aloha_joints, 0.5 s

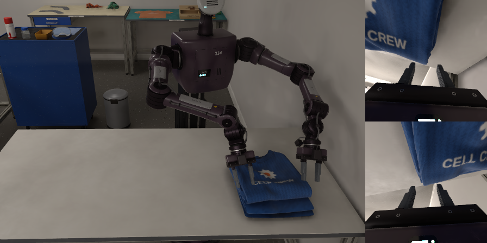R joints 81 23 -96 82 -56 -37 156, 642 -58 909, 59 1 -81, 22 96 17, 49. L joints 71 42 -79 71 -46 -10 100, 701 207 909, 53 -27 -81, 22 96 -18, 49. Torso joints 753. Base. Camera 1480 -631 1753, -81 30 -50, 34 94 1
[1.231, 0.730, -1.384, 1.234, -0.798, -0.176, 1.738, 0.45, 1.407, 0.398, -1.678, 1.428, -0.974, -0.640, 2.717, 0.44, 0.753, 0.000, 0.000, 0.000]

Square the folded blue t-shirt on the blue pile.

[1.233, 0.686, -1.390, 1.164, -0.786, -0.165, 1.712, 0.45, 1.398, 0.381, -1.686, 1.371, -0.933, -0.623, 2.673, 0.44, 0.753, 0.000, 0.000, 0.000]
